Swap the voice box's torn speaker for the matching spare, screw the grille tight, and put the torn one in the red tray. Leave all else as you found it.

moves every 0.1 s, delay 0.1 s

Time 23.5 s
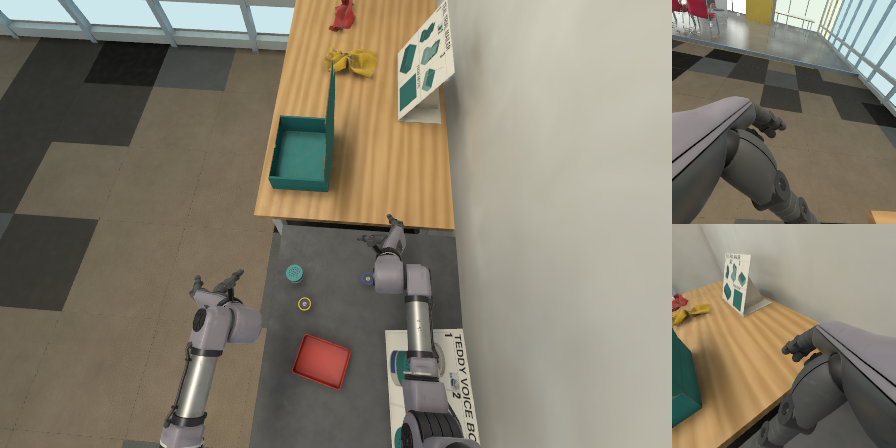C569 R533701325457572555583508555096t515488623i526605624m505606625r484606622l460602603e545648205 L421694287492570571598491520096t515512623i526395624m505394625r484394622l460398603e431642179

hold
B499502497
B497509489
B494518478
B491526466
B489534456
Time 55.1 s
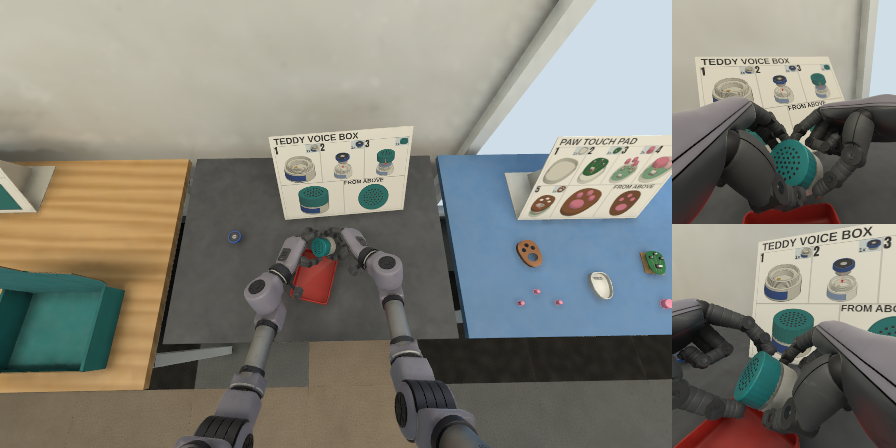C569 R490712318432573505490484598033t514513624i523578626m505545563r488543556l472540551e535649221 L482706314562572531504537407053t515488625i524420625m505420626r488457555l472460551e445651205

R500499501 Lt501500500i500499500m500499500
L501499501502503501500t500503500i500497500m500497500
R500500501499498499500 L501499500510513505500t500507500i501493500m500493500r500501503l500501502
R500500501497496498500 L500499500521524511500t500506500m500493500r500502506l500501504
R500499503495494498500 L499499501529533515500t500503500i500497500m500496500r500503507l500501505
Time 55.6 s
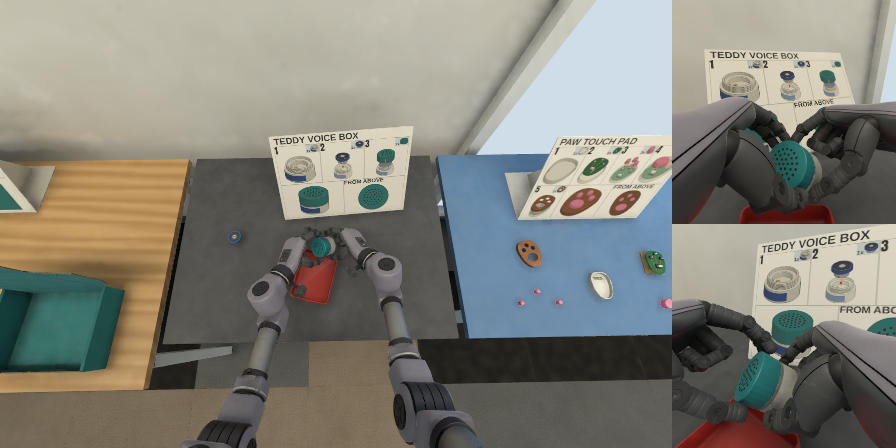C569 R494712312432573505490484598033t513514624i523578626m505545563r488543556l472540551e539650215 L487706309562572531502539408060t515491625i524416625m505416626r488458556l472461551e449651200

R500499502494493497500t508537490 L499499502533539517500r500501506l500501505
R499498502494493497500 L499500501535541518500r500500505l500501504
R499499502494493497500 L499500501535541518500l500501503
R500499502494493497500 L500500500534541518500r500500502l500500502
R501499502494493497500 L500500501535542519500
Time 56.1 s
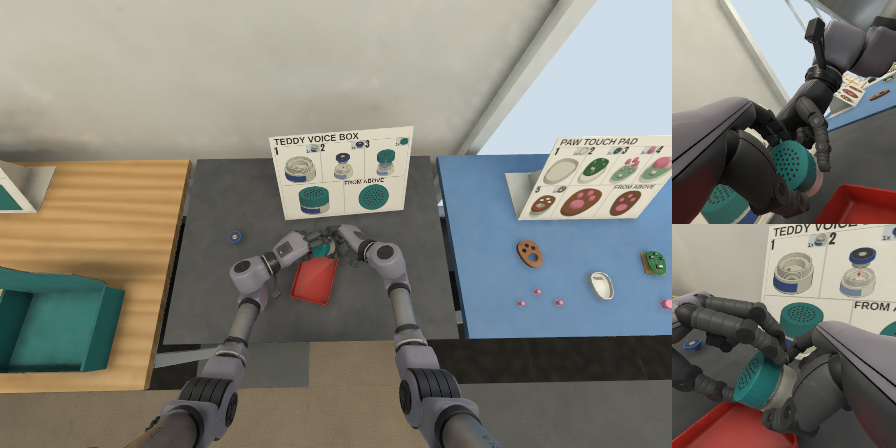C569 R494712313436576490478495597034t515513624i523578626m505545563r488543556l472540551e542649222 L487706309561572533438570465067t515494625i524412625m505412626r489460565l473463558e439652219

R500499502494494497500 L499500500534542519500
R500500501494493497500 L499500499534542519500
R499499502494493497500 L499500500534542519500m500501500
R499499502494493497500 L500500500534542520500
R499499502494493496500 L500500500534543520500
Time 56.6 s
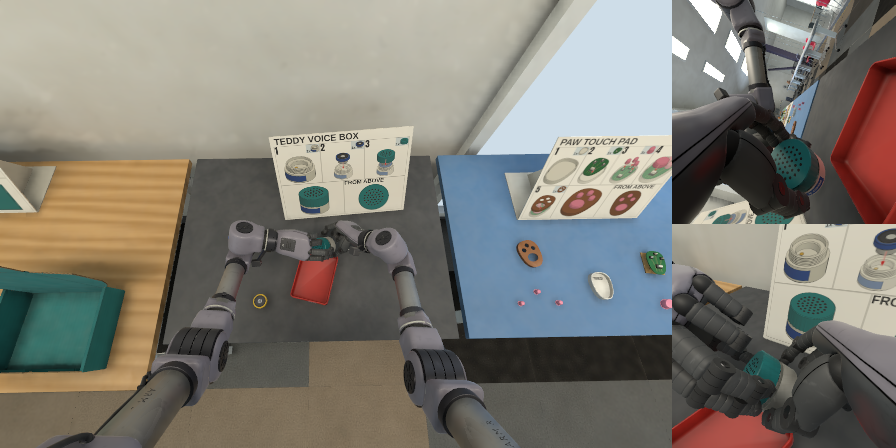C569 R494712313443578474466507594034t515513624i523578626m505545563r488543556l472540551e544646230 L487706309562571533427536558067t515494625i524413625m505412626r489460566l473462559e434646241

R500499502494493496500 L500501500534542520500
R500499502494493497500 L500501500535542519500
R500500502495493497500 L500500500534541519500t500499500i500501500m500502500
R499500501495494497500 L500500500530536518500t500495500i500505500m500505500
R499499501496495498500 L500500501526530515500t500492500i499508500m500508500
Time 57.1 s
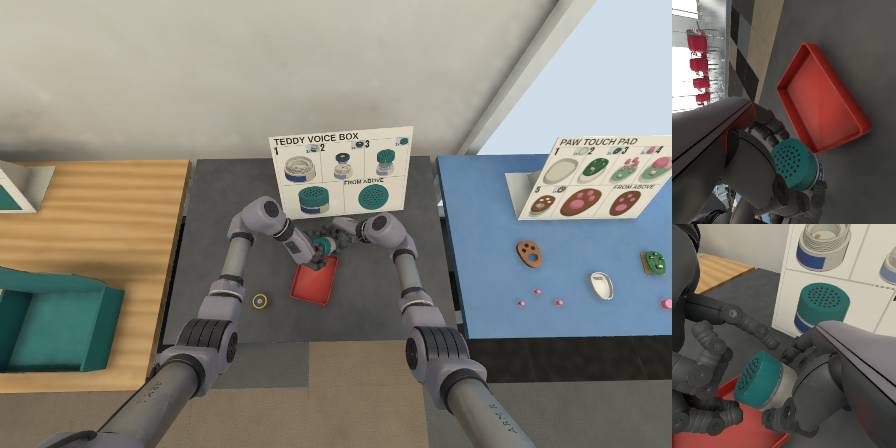C569 R494712313452578459456519588034t515513624i523578626m505545563r488543556l472540551e545642240 L487706309563571532489467594067t515494625i524413625m505413626r489460566l473462559e439645242

R499499500498497499500 L500500501515518509500t500490500i499506500m500505500
R500500500499499499500 L500500500506507504500t500496500i500505500m500505500
Lt500497500i500502500m500503499
Lt500487498i499508499m500509498r500500498l500500498
Lt501475496i499513499m500513497r500500497
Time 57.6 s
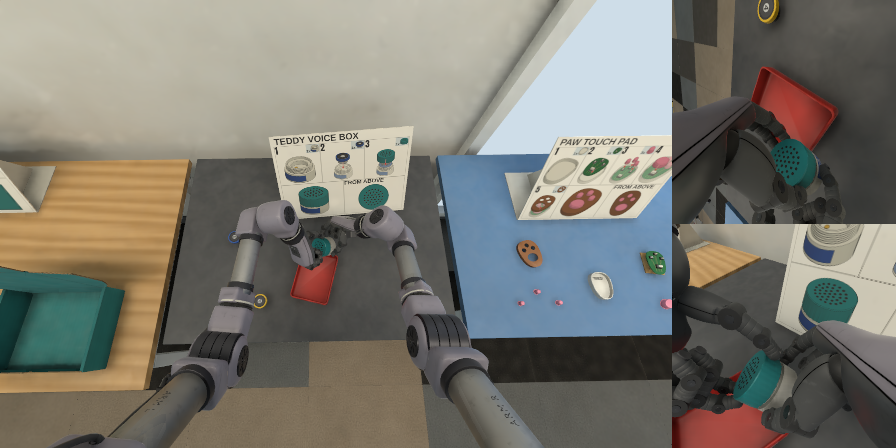C569 R494712313456577454452524585034t515513624i523579626m505545563r488543556l472540551e545639245 L487706309562572532522445581054t515488625i524419626m505419626r489460566l473462559e444647237

Lt502472494i499515498m500514496l500500497
L500500500498498499500t502471494i499517498m500516496r500500497
R500500500502502501500 L500500500489488495500r500500497l500500498
R500499499504504502500 L500500500479475489500t502472494l500500498
R500500499505506503500 L499500500472466485500t502473495i499514498m500514497r500500497l500500498
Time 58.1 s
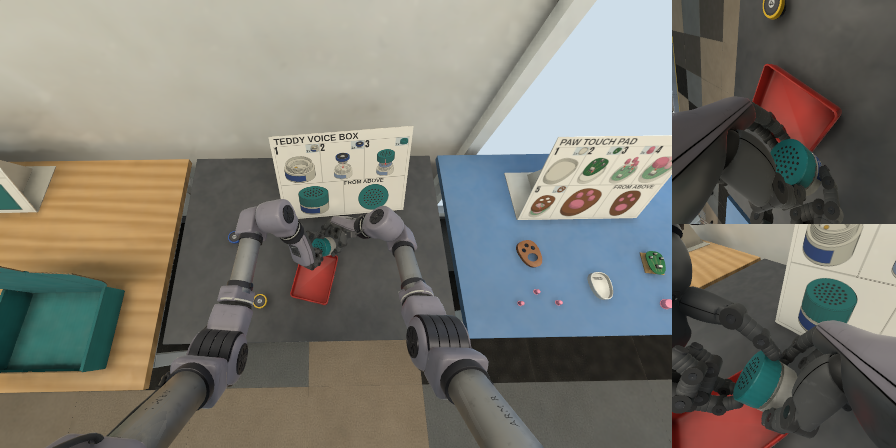C569 R494712313455577455453522585034t515513624i523578626m505545563r488543556l472540551e545640244 L487706309562572532514450586051t515486624i523421626m505420625r489460562l473462556e443647239

R500500498505507503500 L499500500467461482500t502476495i499513498m500513497l500500498
R501500498506507503500 L500500500465460481500t502477496i499512498m500512497r500499497l500499498
R501500498506506503500 L500499500466460482500t502479497i499511499m500511498l500499498
R500500498506506504500 L500500500466460482500t502480497i499510499r500499498l500499498
R500500498506507504500 L500500500466459482500m500510498r500499499
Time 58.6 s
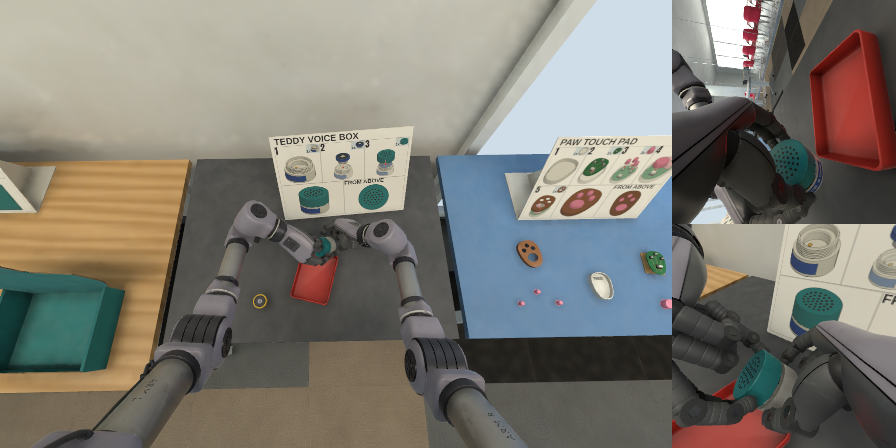C569 R494712313447579469462511592034t515513624i523578626m505545563r488543556l472540551e544645233 L487706309561572532445511582051t515487624i523421625m505421625r488459558l473461553e436644245

R500500498506507503500 L500500500466459482500t502481497r500499499l500499499
R501500497505507503500 L500500499466459481500t502480497r500499499
R501500497505507503500 L500500500467459482500
R501500498506507503500 L501500500467459482500
R500500498506507503500 L501500500467459482500t502479496i499511498m500511497r500499500l500499499
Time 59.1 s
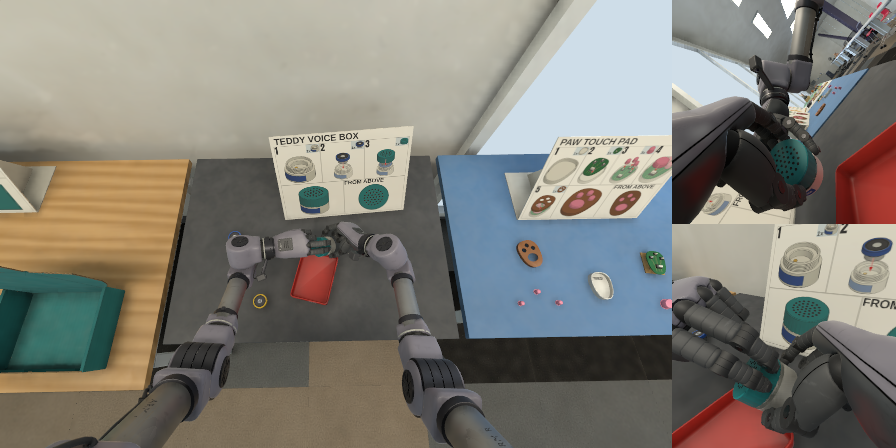C569 R494712313439578484474500597033t516513624i523579626m505545563r488543556l472540551e543648224 L486706309562572531424565501051t515487624i523420626m505420625r488458556l472460551e435649230

R500500498506507503500 L501500499466458482500
R500500498506507503500 L501500500466458483500
R501500498506506503500 L501500499466459483500t501483498i499508499m500508499
R500500499506506503500 L501500500470463485500t500494500i500503500m500503500
R500499500505505503500 L501499500475468487500t500500501i500499500m500499500
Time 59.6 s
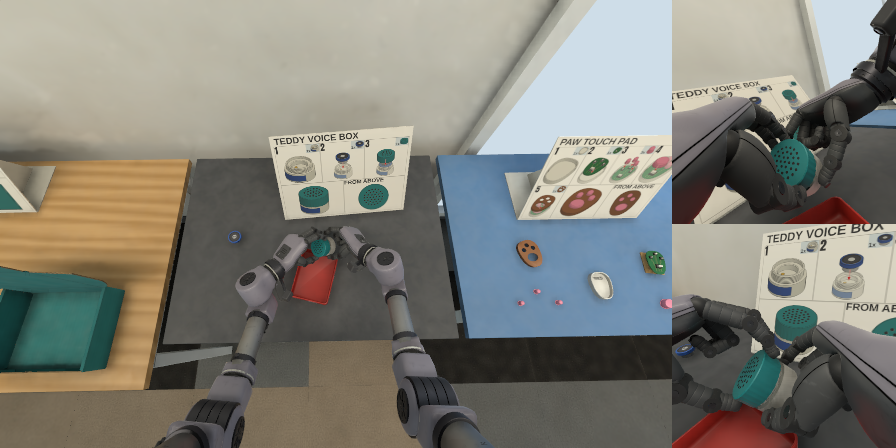C569 R494712312434575500486488598034t515513624i523578626m505545563r488543556l472540551e540650217 L486706309562572530478553418051t515487624i523421625m505421625r488457556l472459550e445652205

R500499500503503502500 L500499500486481493500t500501500
L501499500i500499500m500499500
L501499501500500501500t501500499i500499500m500499500
L501499500502503502500t501502500i500497500m500497500
R500500500498498499500 L500499500511513506500t500506500i501493500m500493500r500502503l500501503
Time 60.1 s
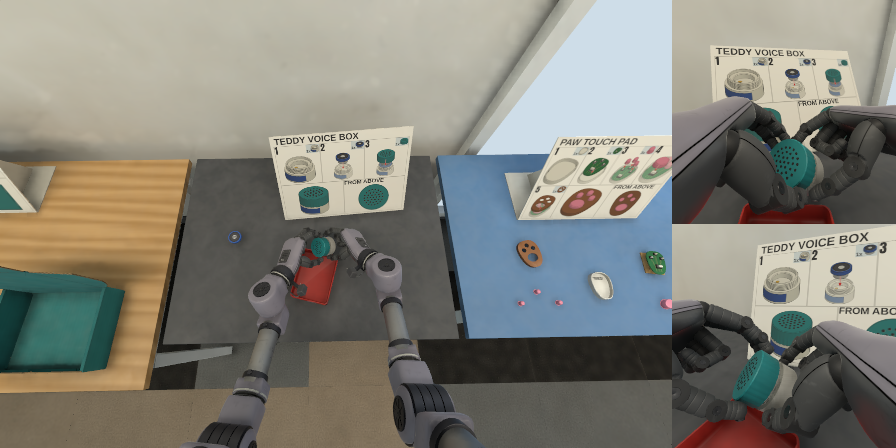C569 R494712312432573507491483598034t515513624i523578626m505545563r488543556l472540551e538650214 L486706309562572532510533406056t515489624i524419625m505419625r488457556l472459550e450651199

R499499501496496498500 L500499500521524511500t500505500r500503506l500501504
R499499503495494497500 L499499501529533515500i500496500m500496500r500503507l500501504
R500499503495493497500 L500499501533538517500r500501506l500501505
R500499502494493497500 L499500501535541518500r500500504
R500499502494494497500 L499500501534542518500l500501504
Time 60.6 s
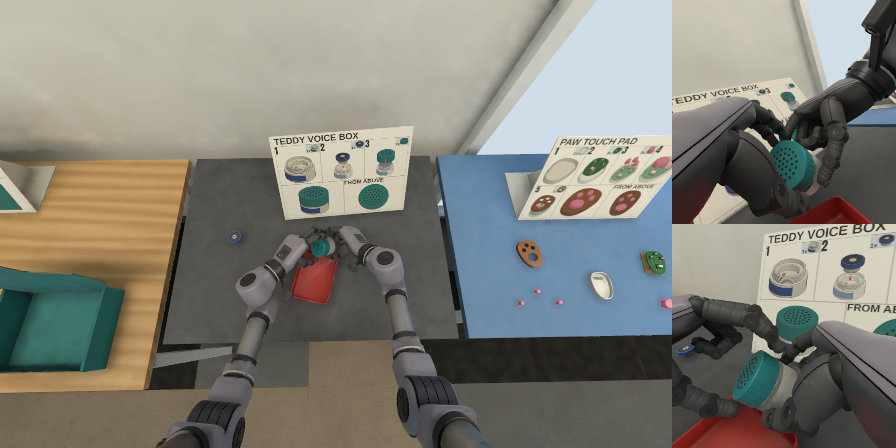C569 R494712313435576497483490598034t515513624i523578626m505545563r488543556l472540551e540649218 L487706309561572533462563432067t515494624i524412625m505412625r489460563l473461555e443652209

R500500502494493497500 L499499501535542519500r500500502l500501502
R500499502494493497500 L500499500534541518500l500501502
R500499502494493497500 L500500500534542518500
R500499502494493497500 L500500500534542519500
R499499502494493497500 L500500500534542519500
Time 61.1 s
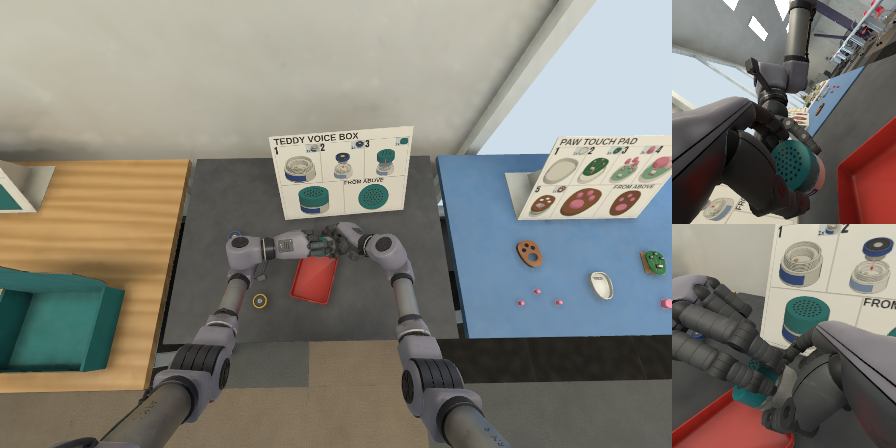C569 R494712313441578481471502596034t515513624i523578626m505545563r488543556l472540551e543648226 L487706309562571533421557524067t515495624i524412625m505412625r489460566l473462560e435648234

R500500501494493497500 L500501500534542520500
R499500502494493497500 L500501500534541519500
R499499502494493497500 L500500500534542520500
R499499502494494497500t505537490 L500500500534542520500
R500499502494494497500 L500500501534540519500t500497500i500502500m500502500
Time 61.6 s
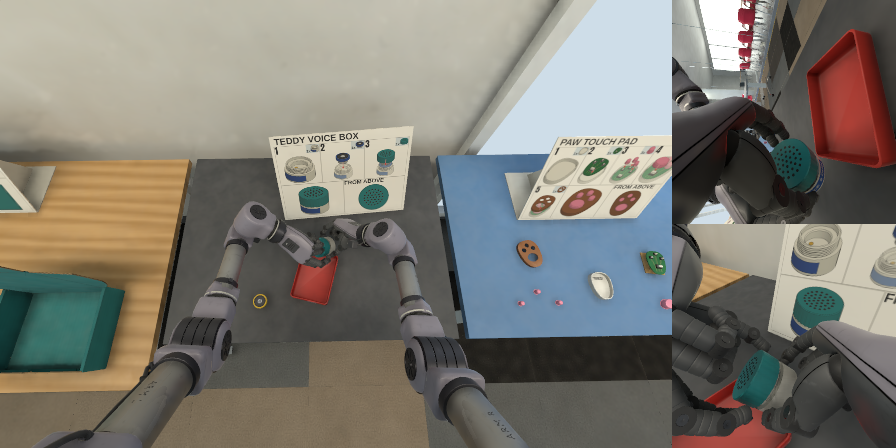C569 R494712313448578465460514591034t515513624i523578626m505545563r488543556l472540551e544644236 L486706309562571533459494591067t515495624i524412625m505412625r489460566l473462560e436644244

R499499501495494497500 L500501500531537517500t500494500i499506500m500505500
R499499501496495497500 L500501500526530515500i499509500m500509500
R500500501497497498500 L500500501516518510500t499494500i499505500m500505500
L500500500506507504500t499495500i500499500m500505500
R500500500 Li500498500m500501500
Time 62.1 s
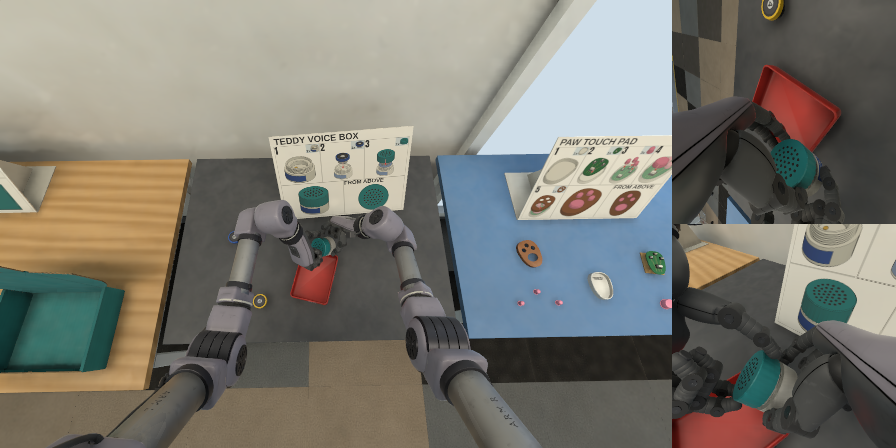C569 R494712313456577454453524585033t514514624i523579626m505545563r488543556l472540551e544639244 L486706309562571532520446581055t515489624i524419625m505419625r489460566l473462560e443647238

L500500500500500501500t501491500i499506500m500505499r500500499l500500499
Lt501481497i499512499m500511497r500500497l500500497
Lt502472494i499516498m500516496
L500500500498498499500r500500497
R500500500502502501500 L500500500489487494500t502471494i499516498m500517496r500500497l500500498
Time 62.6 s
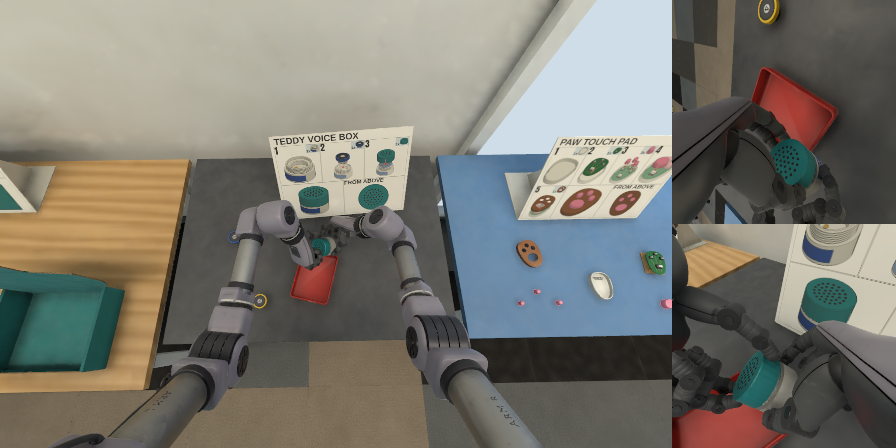C569 R494712313456577454453524585033t514513624i523578626m505545563r488543556l472540551e544639244 L486706309562572532522445581051t515486624i524420625m505420625r489460564l473462557e444647237

R501500499504504502500 L499500500479475489500t502473494m500516496l500500498
R501500499505506503500 L499500500471466485500t502474495i499514498m500515497r500500497l500500498
R501499499505506503500 L499499500467462483500t503476495i499513498m500513497r500500497l500500498
R501499499506506503500 L500499500465459481500t503478496i499511498m500512497l500499498
R501500498506507504500 L499500500465458481500t503480497i499510499m500511498r500499497l500499498
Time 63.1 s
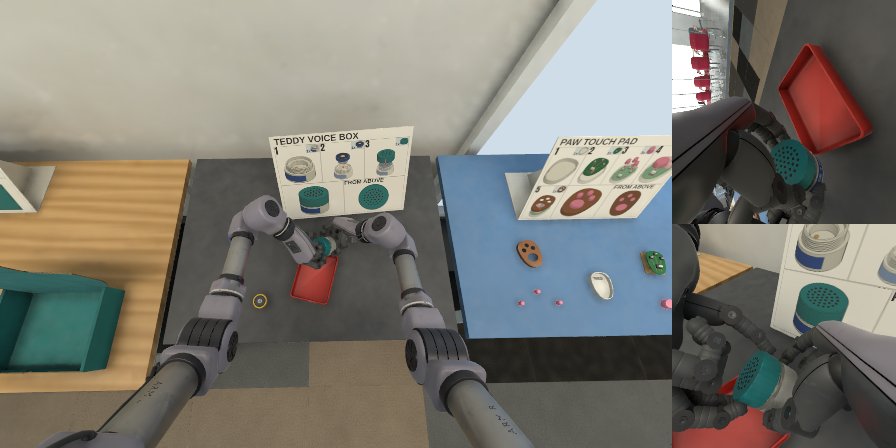C569 R494712313450578462459517589033t514513624i523578626m505545563r488543556l472540551e544643238 L487706309561572532473481594051t514486624i523420625m505421625r489460560l473462555e438644244

R501501497506507504500 L499500500465458481500t502480497l500499498
R501500498506507503500 L500500500466459482500t501481497i499509499m500510498l500499498
R501500499506507503500 L500500500466459481500r500499499
R500500498506507503500 L499501499466459481500i499510499l500499499
R500500498506507503500 L500501499465458482500
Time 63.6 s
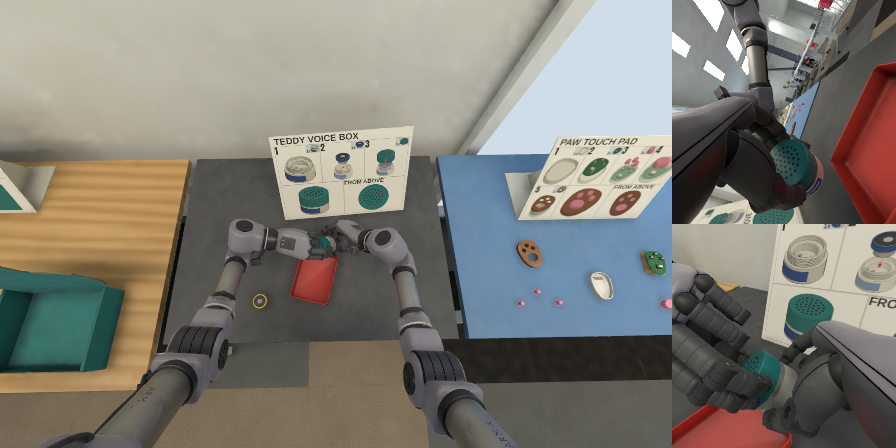C569 R494712313442578478470504595033t514513624i523578626m505545563r488543556l472540551e543647228 L486706309562572531423549540051t515486624i523420625m505420625r488459557l472461551e434647238

R500500498506507503500 L500500500465458482500t502480497m500511498r500499499
R501500498506507503500 L500500500466458482500
R501500498506506503500 L500501499466458482500
R500500498506506503500 L501501499465458482500
R500500499506507503500 L501500499466459482500
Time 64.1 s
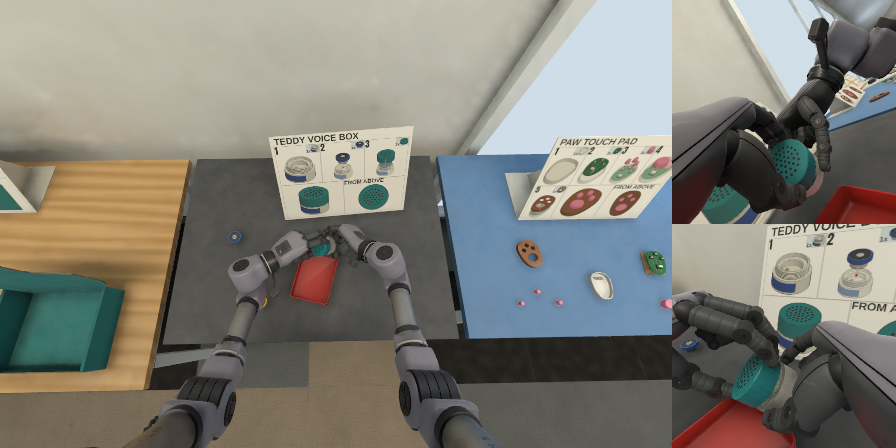C569 R494712313436576494482493598033t514513624i523579626m505545563r488543556l472540551e541649219 L486706309562572531449567446051t515486624i523420625m505420625r488457555l472460551e440652214

R500500499505507503500 L500500500469461484500
R500500498505505503500t508537490 L500500499474467487500
R500499500503503501500 L499498499485481493500
R499499501 L498496499494492497500
L497497500
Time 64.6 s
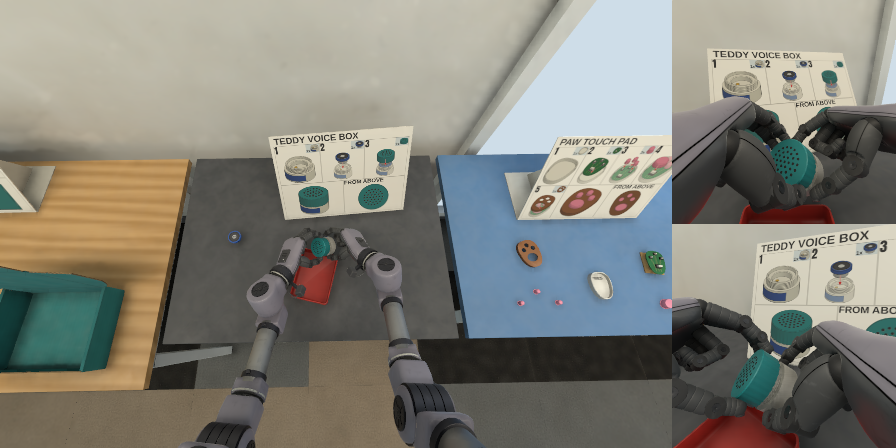C569 R490711318433574506492484598034t515513624i523578626m505545563r488543556l472540551e534649220 L482705314562572532510533406051t515486624i523420625m505420626r488457555l472460551e446650203

hold
hold
hold
L493490496
L484482492500501501500
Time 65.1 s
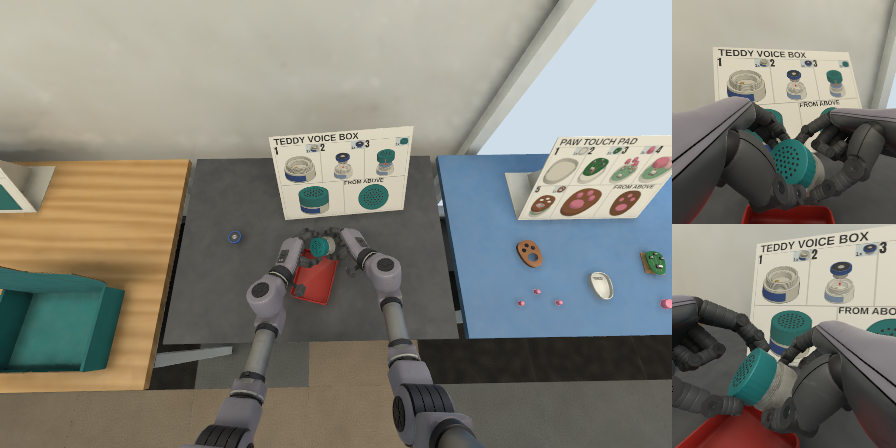C569 R494712313433574507492484598034t516513624i523578626m505545563r488543556l472540551e538650214 L485705309562572532511532406051t515486624i523420625m505420626r488457555l472460551e449651198

L477485491500505505500
L476492495501509508500
R500500500500500501500 L479501499501511511500
L482508502501512513500
R501500500499500501500 L483512503500513514500
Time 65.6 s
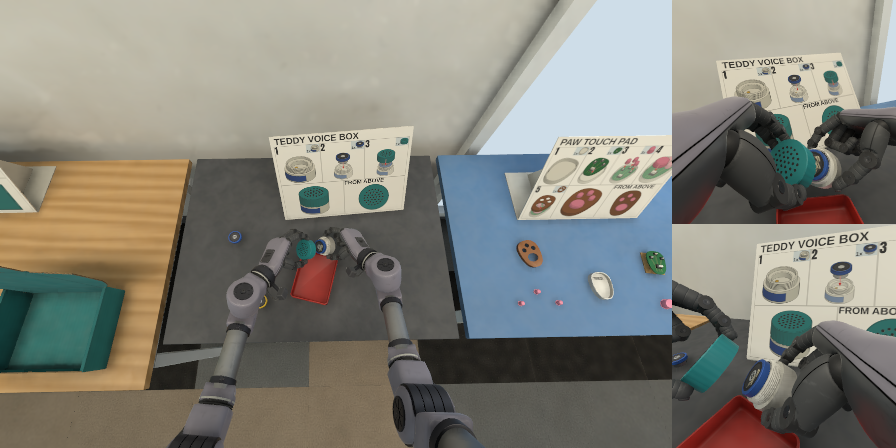C569 R494712313432573507492484598034t516513624i523578626m505545563r488543556l472540551e538650214 L475700306557578526497534406051t515486624i523420625m505420626r488457555l472460551e435651195

R500500500 L483512503499513514500
L484512503498512514500
L484513502498511514500
R500500499499500501500 L484513502498511515500
L484513502497511516500
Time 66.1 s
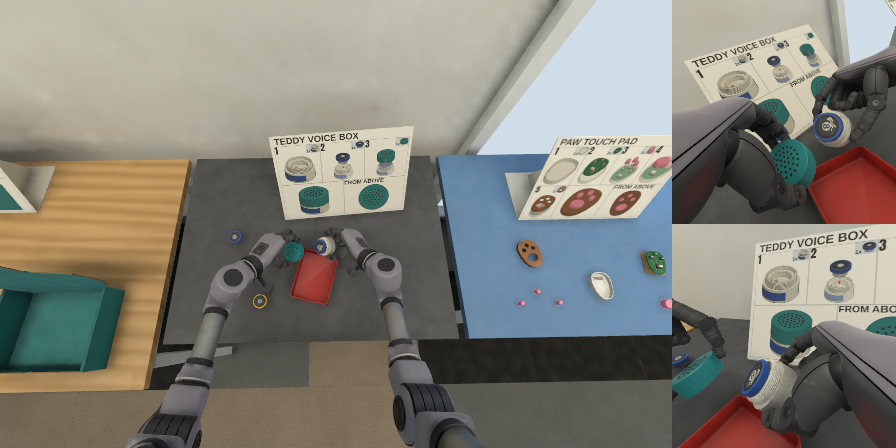C569 R494712312432573506492485599034t516513624i523578626m505545563r488543556l472540551e538650214 L465707306539591514468528409051t515486624i523420625m505420626r488457555l472460551e425651203

R501500500500500500500 L484513503496509516500
L484513503496508516500
L485515502496508517500
L486518502496508516500
Rt505537490 L490521501497505511500
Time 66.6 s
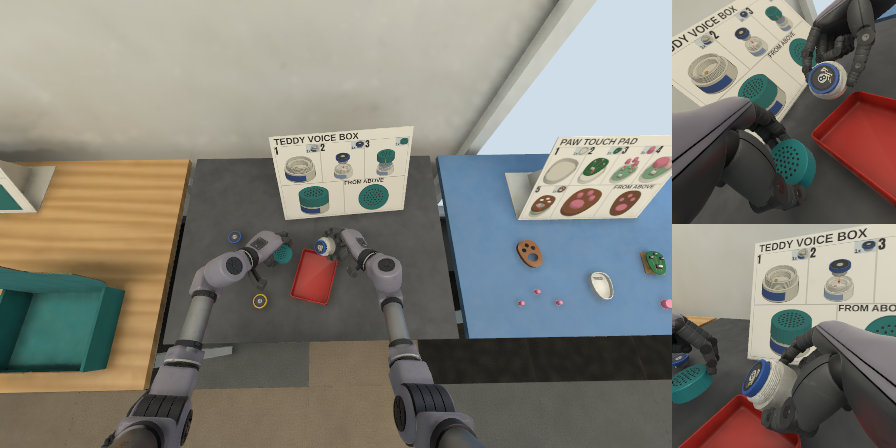C569 R494712312431573506492485599034t516513624i523578626m505545563r488543556l472540551e538650214 L456715307512599504447509416051t515486624i523420625m505420626r488457555l472460551e420650211

L494522501498503506500
R500500500 L498522500
L499519501500500501500t501485498i500508499m500508498
L500512500t500495500i500503500m500503500
Lt500501500i500499500m500499500
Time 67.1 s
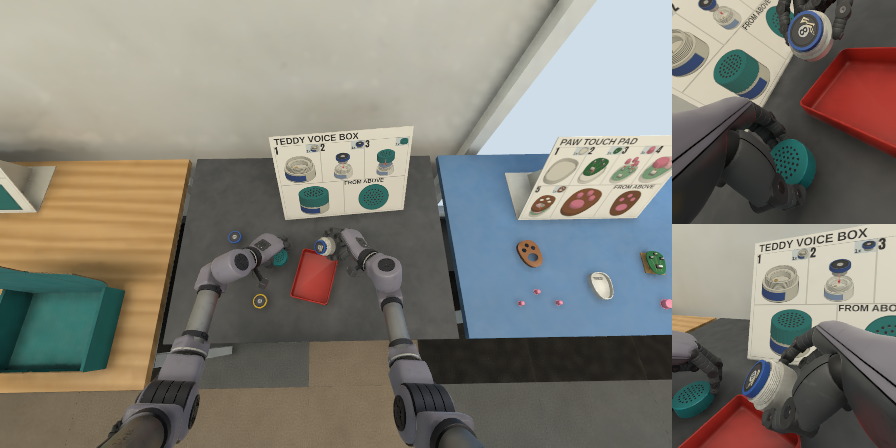C569 R494712312431573506492485599034t515513624i523578626m505545563r488543556l472540551e538650214 L452727307500600500442500418051t515486624i523420625m505420626r488457555l472460551e423650216

L500500500500499500500
Li500499500m500499500
Lt501500500i500499500m500499500
Lt500502500i500497500m500497500
Lt500507500i501492500m500493500r500501503l500501502
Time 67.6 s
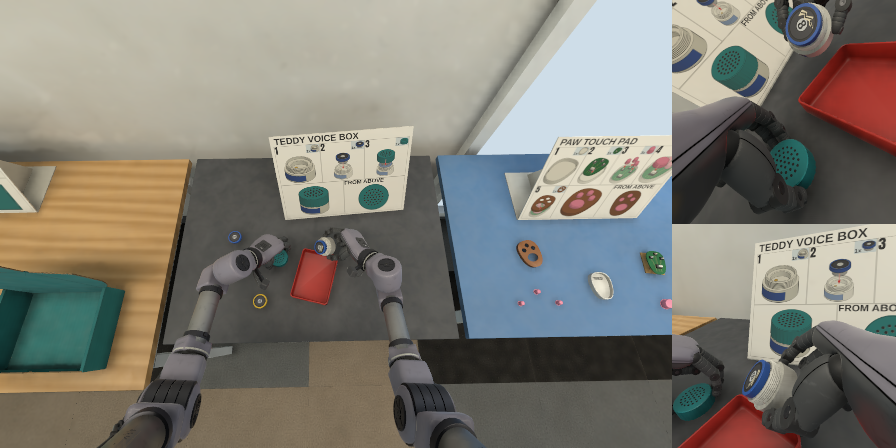C569 R494712312431573506492485599034t515513624i523578626m505545563r488543556l472540551e538650214 L452728307500600500443500418055t515489624i524418625m505419626r488457555l472460551e423650217

Li501493500r500501505l500501504
Lt500504500i500497500r500501505l500501504
L501494500m500499500r500501505l500501505
L501481500t500499500r500501505l500501504
L504472499501501496500t500497500i500502500m500502500r500501505l500501504
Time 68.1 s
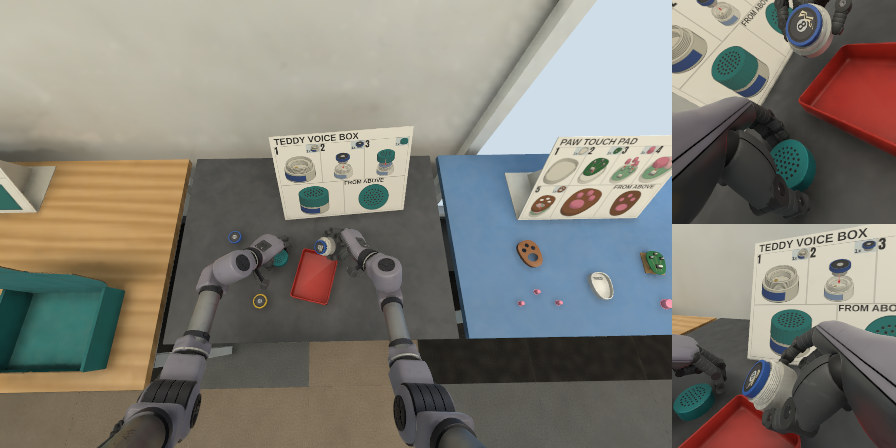C569 R494712312431573506492485599034t515513624i523578626m505545563r488543556l472540551e538650215 L452727308500600500443500418068t515495624i524412625m505412626r488459561l473462556e423650216

L511472499503503489500t500495500r500501503
L517477498504505484500t500499500i500501500m500501500
L520481498506505482500t500498500i500501500m500502499
L520484498507504482500t500501500i500501500m500501500
L521484498507502481500
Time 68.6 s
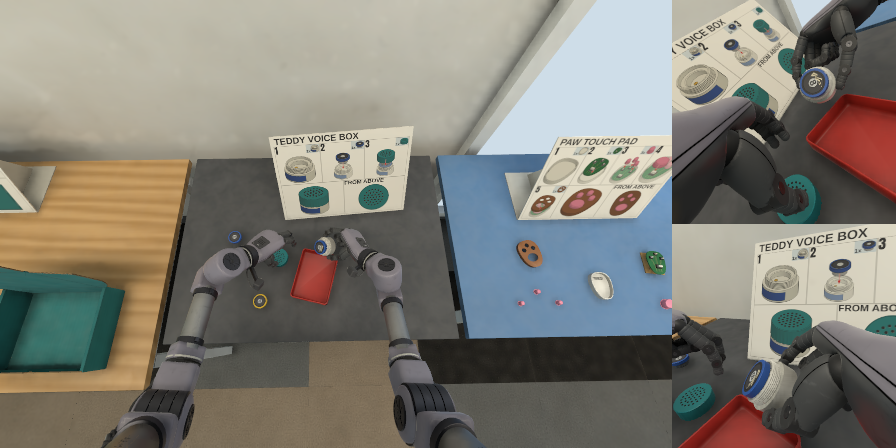C569 R494712312431573506492485599034t515513624i523578626m505545563r488543556l472540551e538650215 L460713307520598505440517422063t515492624i524413625m505414625r489460566l473462559e421650212

L522484498508500481500
L522485498509499482500
L522485497509497483500
L524484497510494483500
L523488498509493486500
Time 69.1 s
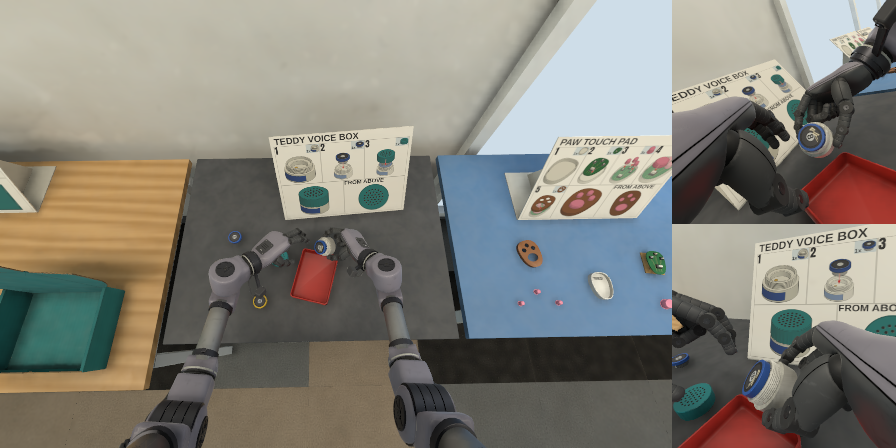C569 R494712312431573506492485599034t515513624i523578626m505545563r488543556l472540551e538650215 L472704306550584519450546427063t515492624i524414625m505415626r489460566l473462560e428651207

L522496501506495489500
L517500503504497493500
L508501502502498497500
L502501500
hold
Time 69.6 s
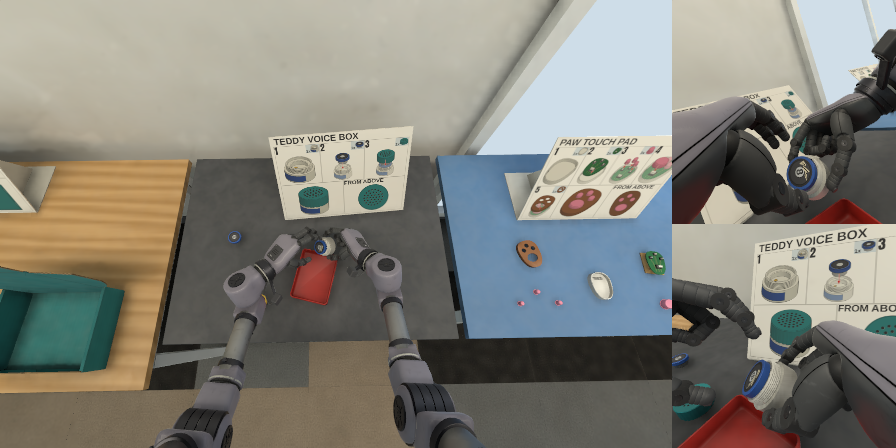C569 R490711318431573506492485599034t515513624i523578626m505545563r488543556l472540551e534649220 L478700312562572532465561429063t515492624i524414625m505415626r489460566l473462560e435651209

hold
L505506503
L509513505501501500500t500495500i500502500m500503499l500500499
L511515506t500499500i500501500m500502500l500500501
L510513505t500496500i500504500m500505500l500500501
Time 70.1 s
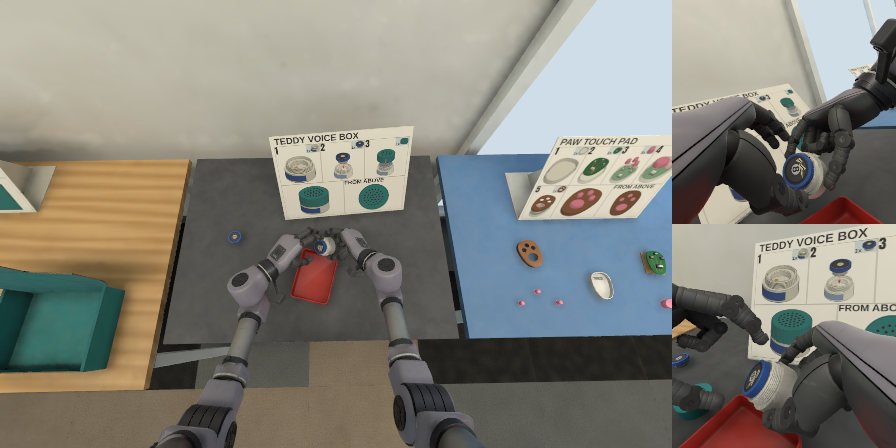C569 R494712312431573506492485599034t515513624i523578626m505545563r488543556l472540551e538650214 L484704308562572532465562429062t515491624i524415625m505415625r489460566l473462559e441652206

L506507503t500494500i499507500m500507500l500500501
Lt500491500i499510500m500509500
Lt500489500i499511500m500505500l500500499
L500499500499499500500t500496500i500505500m500505500
L500500500t500500499i500501500m500501500
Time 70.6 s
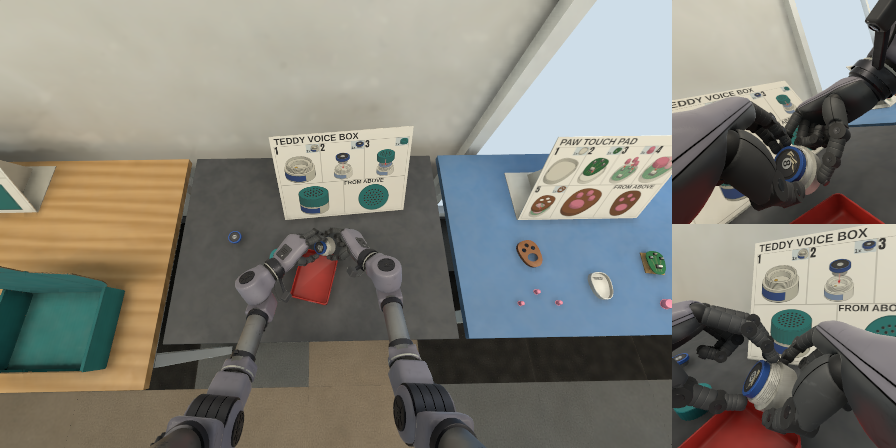C569 R494712312431573506492485599034t515513624i523578626m505545563r488543556l472540551e538650214 L487707309562572532465562430043t515482625i523424626m505424625r489460566l473462560e443652210

Lt500495499i500503499m500503499r500500499l500500499
Lr500500498l500500498
Lt500493499i500505499m500504499r500500497
L499499499l500500498
L492492496m500504499r500499498l500499498
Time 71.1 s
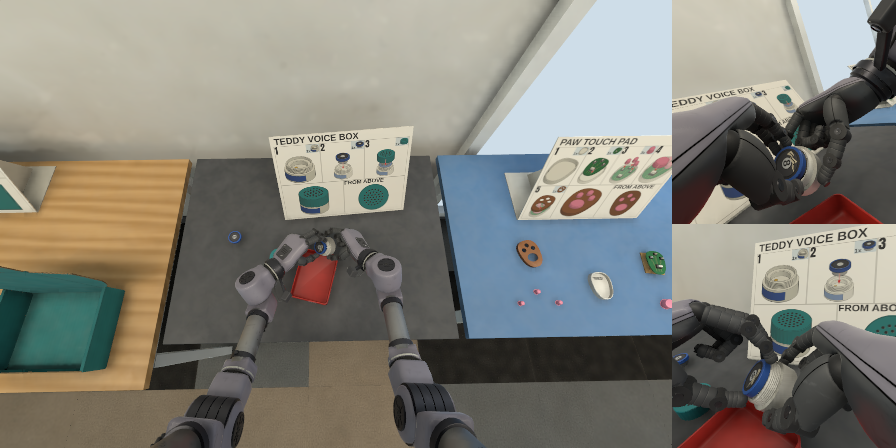C569 R494712312431573506492485599033t514513624i523578626m505545563r488543556l472540551e538650215 L487707309562572532465561429039t515480624i523426625m505426625r489460564l473462558e443652209

L485484492t501494499i500505499m500505499r500499498
L481480489499502502500t501492499l500499498
R500499500 L483482488497504505500
R505495505 L491493489495507508500t501489499i500505500m500505499r500499498l500500498
R509491510 L498503490493509511500t501488498i500506500m500506499
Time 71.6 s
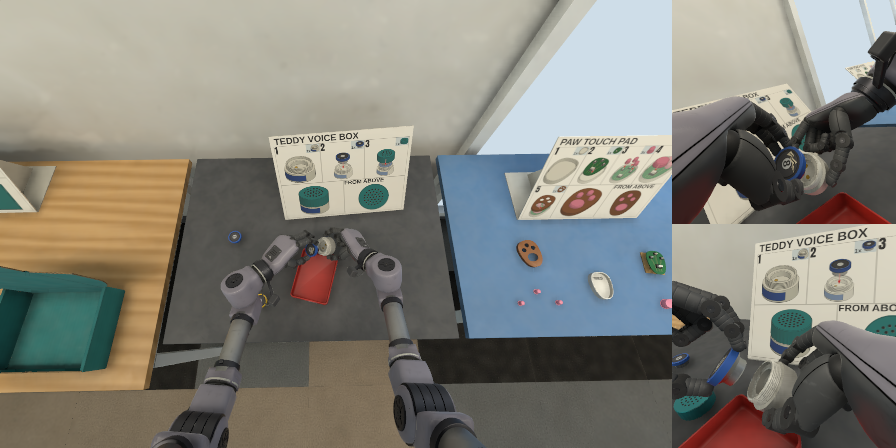C569 R494712312431573506492485599034t515513624i523578626m505545563r488543556l472540551e538650215 L480700305560575529461558429037t515480624i523427625m505428625r489459561l473461555e436652202

R513489513 L502508492492508513500t501486497i499507499r500499498l500499498
R513488513 L502509493492506515500t501485497i499508499m500508498r500500498
R512489511 L503510491492504515500t501484496i499509498m500509497r500500498
R510490510 L503510491492502515500t501483496m500510497l500499499
R506494507 L503510491493499516500
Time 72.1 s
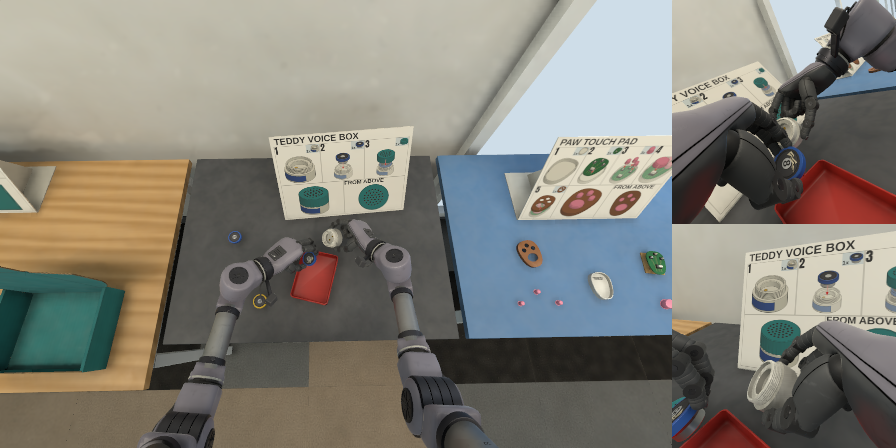C569 R500707318431573506492485599034t515513624i523578626m505545563r488543556l472540551e543650218 L479704299542590511441536428036t515479624i523428626m505428625r488458558l472460553e431652203

R502498502 L503509492494497517500t502482496r500499499l500500499
L503509491495496517500
L503509492496494516500
L503509493496493515500
L503507494496494513500
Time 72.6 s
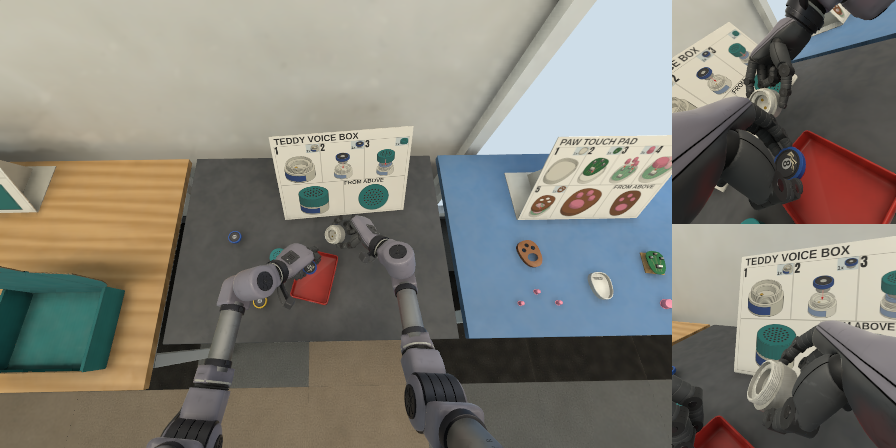C569 R501705320431573506492485599034t515513624i523578626m505545563r488543556l472540551e544650219 L480710295513599503439510421036t515479624i523428625m505428625r488457557l472460552e436652200

L502504497498497508500
hold
L499500500
L499499500500500500500
hold
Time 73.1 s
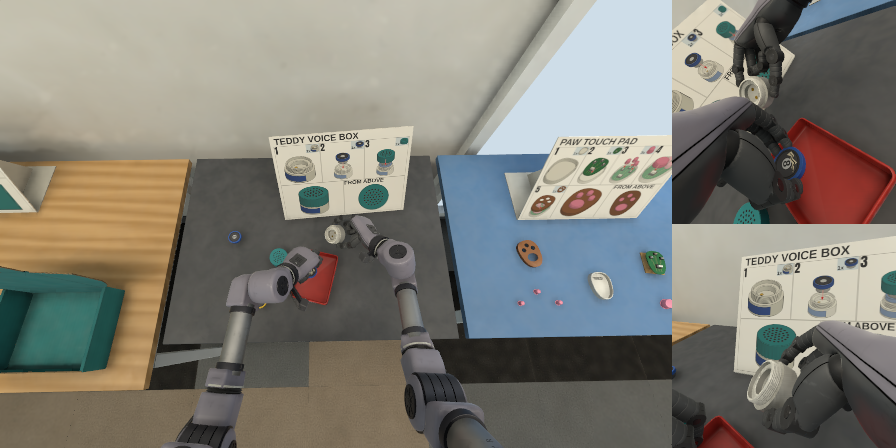C569 R501705320431573506492485599034t515513624i523578626m505545563r488543556l472540551e544650219 L480712293500600500443500418036t515479624i523428625m505428625r488457557l472460552e441652198

L500500500
L500502500
L500509500
L500517500
L500521500500501500500
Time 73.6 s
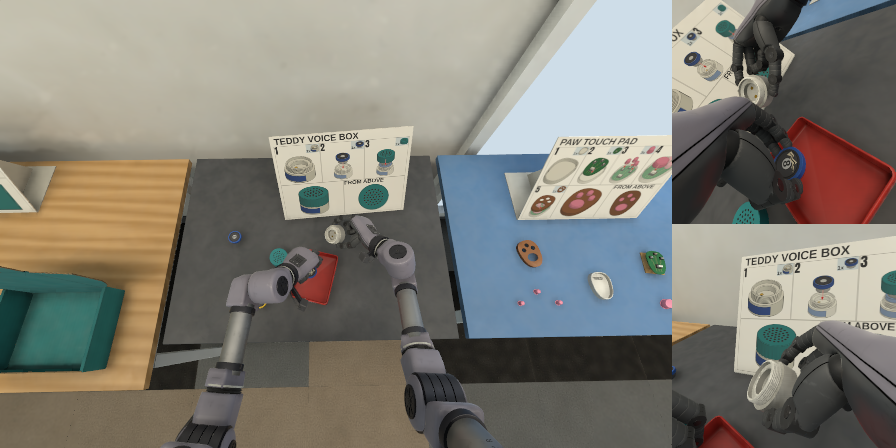C569 R501705320431573506492485599034t515513624i523578626m505545563r488543556l472540551e544650219 L480713293500600500443500418036t515479624i523428625m505428625r488457557l472460551e441652199

L500522500
L500521500
L500519500t502486498i500507499m500507499r500500499l500500499
L500511500t501495500i500502500m500502500r500500499l500500499
L500504500t500501500i500499500m500499500r500500501l500500501
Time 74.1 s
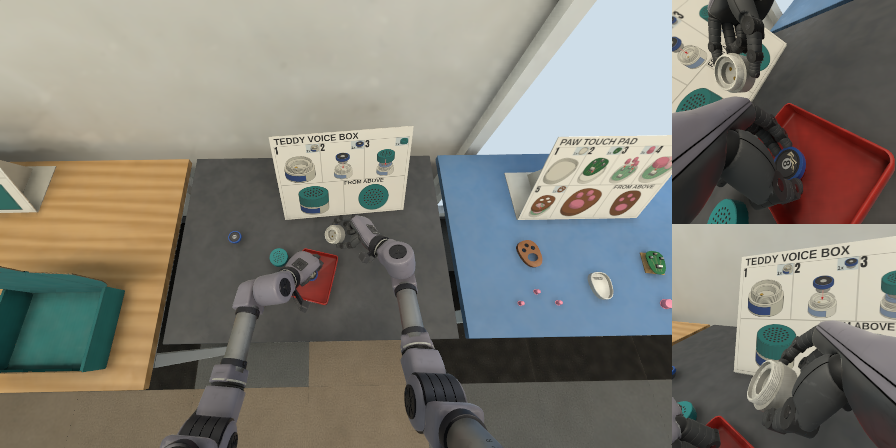C569 R501705319431573506492485599034t515513624i523578626m505545563r488543556l472540551e544650219 L480725293500600500442500418036t515479624i523428625m505428625r488457556l472460551e441652202

L500501500500499500500r500500501l500500501
Li500499500
L500500500t500500499i500499500m500499500
Lt500502500i500497500m500497500
Lt500507500i501493500m500492500r500501502l500501502
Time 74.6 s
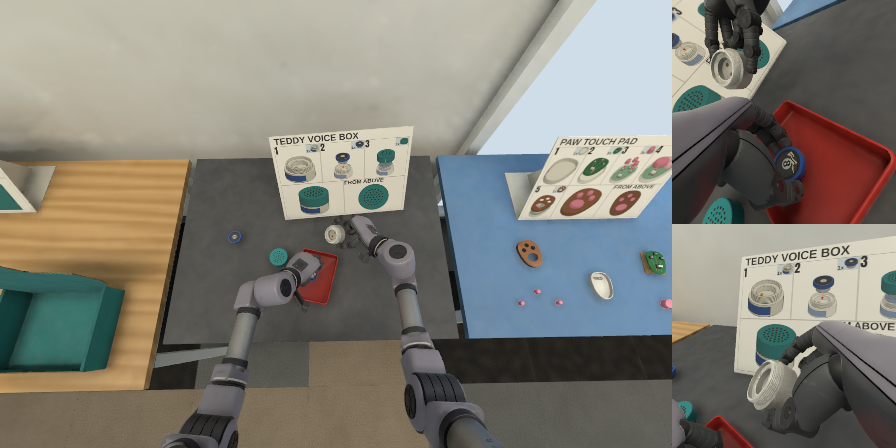C569 R501705320431573506492485599034t515513624i523578626m505545563r488543556l472540551e544650219 L480726293500600500443500418040t515482624i523426626m505427625r488457557l472460552e441652202

Lt500508500i501493500m500492500r500501505l500501504
Lt500505500r500501505l500501505
Lr500501505l500501505
L500493500i500499500r500501504
L500481500r500501504l500501502
